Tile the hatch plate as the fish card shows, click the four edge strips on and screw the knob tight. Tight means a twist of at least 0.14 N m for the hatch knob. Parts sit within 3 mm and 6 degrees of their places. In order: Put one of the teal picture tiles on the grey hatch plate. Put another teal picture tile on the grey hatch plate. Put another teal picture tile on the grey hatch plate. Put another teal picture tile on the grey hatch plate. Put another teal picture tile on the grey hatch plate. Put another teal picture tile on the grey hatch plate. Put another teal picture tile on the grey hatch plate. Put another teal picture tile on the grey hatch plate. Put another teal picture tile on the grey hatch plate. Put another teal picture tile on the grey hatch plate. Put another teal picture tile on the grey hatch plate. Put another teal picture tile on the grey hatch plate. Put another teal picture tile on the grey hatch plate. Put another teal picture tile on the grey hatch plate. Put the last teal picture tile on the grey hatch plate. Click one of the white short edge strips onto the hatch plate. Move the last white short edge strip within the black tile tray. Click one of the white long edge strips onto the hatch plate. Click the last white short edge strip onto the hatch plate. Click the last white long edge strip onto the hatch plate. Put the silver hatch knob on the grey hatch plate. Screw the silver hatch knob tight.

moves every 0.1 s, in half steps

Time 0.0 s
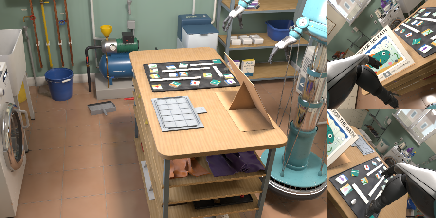C531 R610685806500600500408500461096t515488623i521606624m504606625e692627856 L662700723500600500592500539096t515512623i523395624m506394625e742657687

hold
hold
Li501500500
Li502500500m501500500
Li502500500m502500500
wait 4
R500498500 L500500497
R499482498500498500500 L498500484500502500500
R498464497500494500500 L496502465500504500500
R495450486500478500500 L493504440500508500500
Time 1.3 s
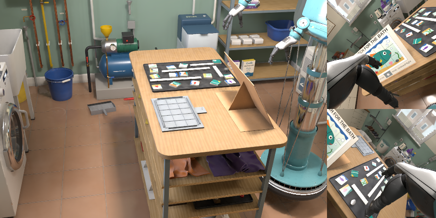C531 R610681806500600500409500459096t515488623i521606624m504606625e691625858 L662701719500600500593500538096t515512623i523395624m506394625e743658684

R492444476500464500500 L491506422500512500500
R489456476500458500500 L490506400500514500500
R492474479499458498500 L489508388500514500500e512482403
R496488485499468498500 L489506383500514500500e510474400
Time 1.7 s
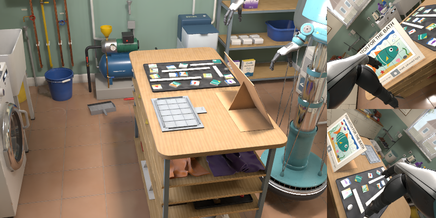C531 R608673802500600500423500436096t515488623i521606624m504606625e682615862 L660702700500600500596500529096t515512623i523394624m506394625e745655668

R497494490500478500500 L491508384500516500500e511468404
L491506384500516500500e511462409
L489508383500516500500
L489508383500516500500
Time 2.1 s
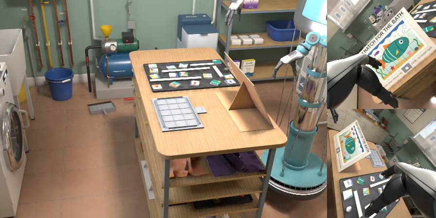C531 R608672800500600500430500428096t515488623i521606624m504606625e679612862 L657703676500600499598500517096t515512623i523394624m506394625e747648649

L491508384500516500500
L492506383500514500500
L493508388502514499500
L494506402503514500500
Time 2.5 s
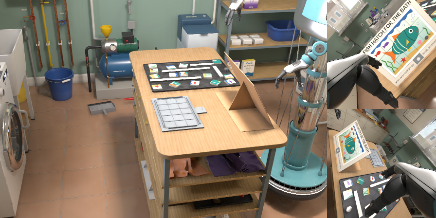C531 R608672800500600500430500429096t515488623i521606624m504606625e679612862 L656705652501600500600499506096t515512623i523394624m506394625e747638635

L494504419501510502500
L497502442500506500500
L499502466500504500500
L500502483
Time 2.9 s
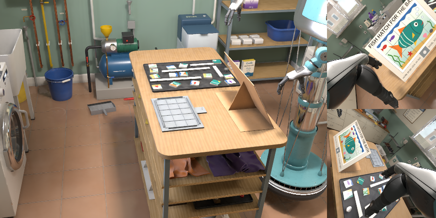C531 R608672800500600500430500429096t515488623i521606624m504606625e679612862 L655706639500600500600500501096t515512623i523394624m506394625e746632629

hold
hold
hold
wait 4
Re500504503 Le500500493
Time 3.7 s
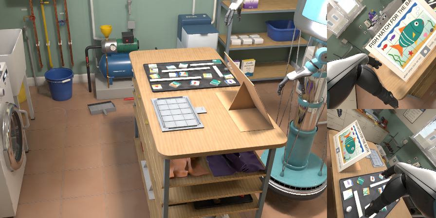C531 R608672800500600500430500429096t515488623i521606624m504606625e679612862 L655706638500600500600500500096t515512623i523394624m506394625e746632629

L500498500
Re500506503 Le502506493
R500498500e500506503 Le504508495
Re500510503 Le504512495
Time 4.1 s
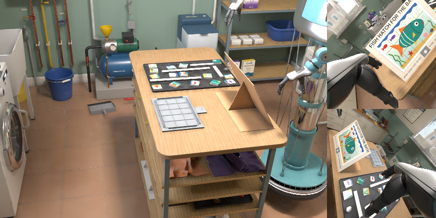C531 R608672800500600500430500429096t515488623i521606624m504606625e679614863 L655706638500600500600500500096t515512623i523394624m506394625e746633627

R500498500e498510504 Le502510493
Re498512504 Le502512493
Re498512504 Le504514492
Re498514504 Le504516492
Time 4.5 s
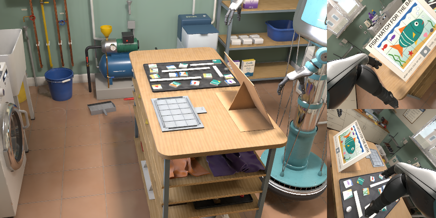C531 R608672800500600500430500429096t515488623i521606624m504606625e679616864 L655706638500600500600500500096t515512623i523394624m506394625e747635626

Re500518503 Le503516490
Re500520503 Le503518490
Re500522503 Le504518489
Re500526503 Le504520489
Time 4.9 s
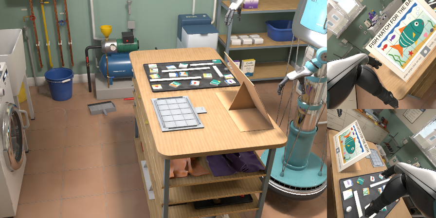C531 R608672800500600500430500429096t515488623i521606624m504606625e679620864 L655706638500600500600500501096t515512623i523394624m506394625e748639624

Re497528502 Le503522488
Re497528502 Le503522488
Re497530502 L500498500e502522489
Re496532501 Le502522489
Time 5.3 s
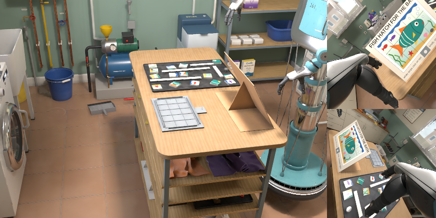C531 R608672800500600500430500429096t515488623i521606624m504606625e678626865 L655705638500600500600500501096t515512623i523394624m506394625e748644622

Re496536501 Le502524489
Re494536499 Le502526489
Re493534500 Le499526488
Re493534500 Le499526488
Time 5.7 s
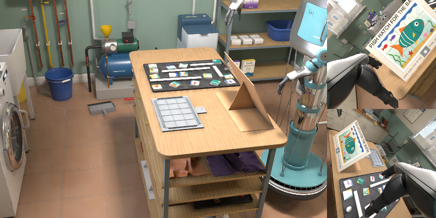C531 R608672800500600500430500429096t515488623i521606624m504606625e677634865 L655705638500600500600500500096t515512623i523394624m506394625e749649619

R500500500e492536499 Le499526488
Re490536500 Le499526488
Re489534498 Le497528490
Re489534498 Le497526490
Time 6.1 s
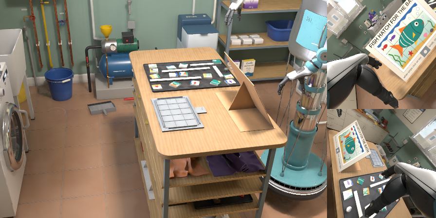C531 R608672800500600500430500429096t515488623i521606624m504606625e676641865 L655705638500600500600500500096t515512623i523394624m506394625e749654617

Re489532498 Le497524490
Re487530500 L500500500e496526491
R500500500e486530498 Le496526491
Re486530498 Le496526491
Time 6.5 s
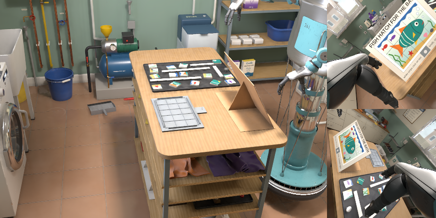C531 R608672800500600500430500429096t515488623i521606624m504606625e673648864 L655705638500600500600500501096t515512623i523394624m506394625e748660615

Re486528498 Le496526491
Re486528498 Le494528492
Re486526498 Le493526490
Re485526496 Le493528490
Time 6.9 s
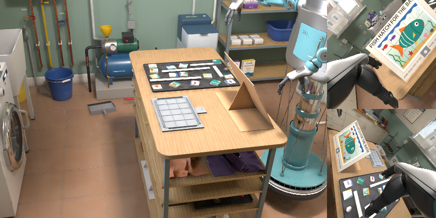C531 R608671800500600500430500429096t515488623i521606624m504606625e670654864 L655705638500600500600500501096t515512623i523394624m506394625e747665613

Re483526498 Le491528492
Re485526496 Le491528492
Re485524496 Le491528492
Re484524495 Le490528493
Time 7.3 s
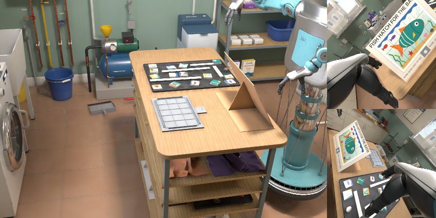C531 R608671800500600500430500429096t515488623i521606624m504606625e667659863 L655705638500600500600500500096t515512623i523394624m506394625e745671611

Re485522496 Le490528493
Re485520496 Le488528491
Re484522495 Le487530492
Re484522495 Le487530492
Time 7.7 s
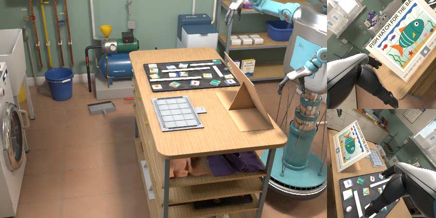C531 R608671800500600500430500429096t515488623i521606624m504606625e663664862 L655705638500600500600500501096t515512623i523394624m506394625e743677610

Re484520495 Le487528492
Re484520495 Le484528492
Re482520493 L500502500e484530492
Re482520493 Le482532493
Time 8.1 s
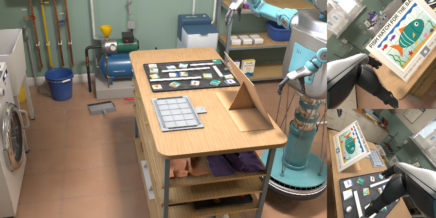C531 R608671800500600500430500429096t515488623i521606624m504606625e660668861 L655705638500600500600500500096t515512623i523394624m506394625e740683608

Re485518494 Le482530493
R500502500e485518494 Le480530493
Re485516494 Le482526493
Re488514494 Le484522495
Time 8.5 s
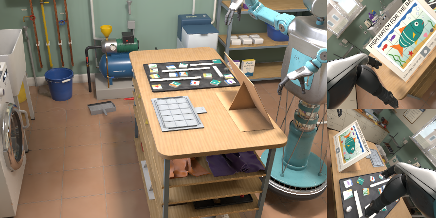C531 R608672800500600500430500429096t515488623i521606624m504606625e656672860 L655706638500600500600500500096t515512623i523394624m506394625e736689607

Re491510494 Le485518496
Re492510496 L500502500e486518495
Re492510496 Le486516495
hold
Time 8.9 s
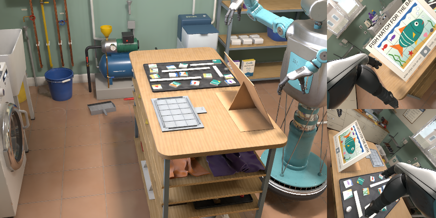C531 R608672800500600500430500429096t515488623i521606624m504606625e654674858 L655706638500600500600500500096t515512623i523394624m506394625e734693606

R500502500e495508496 L500502500e489514498
Re495508496 Le489514498
hold
Re496504498 Le493506498
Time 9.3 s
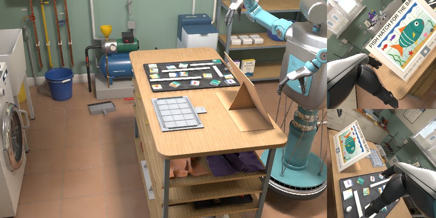C531 R608672800500600500430500429096t515488623i521606624m504606625e653675858 L655706638500600500600500501096t515512623i523394624m506394625e732695605

hold
hold
hold
hold
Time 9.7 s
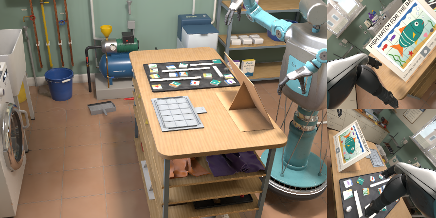C531 R608672800500600500430500429096t515488623i521606624m504606625e653675858 L655706638500600500600500500096t515512623i523394624m506394625e731696605

hold
hold
hold
B500504496
B499511490
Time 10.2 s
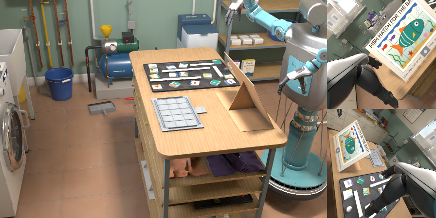C531 R608672801500600500430500429096t515488623i521606624m504606625e654675857 L654706638500600500600500500096t515512623i523394624m506394625e731696604

B499518485
B498525479
B498531473
B498537468
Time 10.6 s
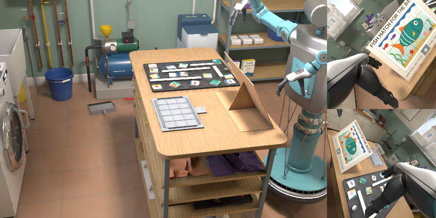C531 R617672799500600500425500433096t515488623i521606624m504606625e666675853 L653706634500600500600500494096t515512623i523394624m506394625e727696595

B498543464
B498548459
B498553455
B498558451
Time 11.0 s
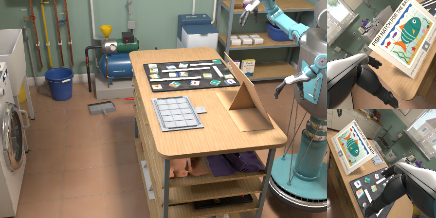C531 R633672793500600500418500443096t515488623i521606624m504606625e688675841 L648706625500600500598500482096t515512623i523394624m506394625e717696578

B498561447
B498564444
B498567442
B498569441
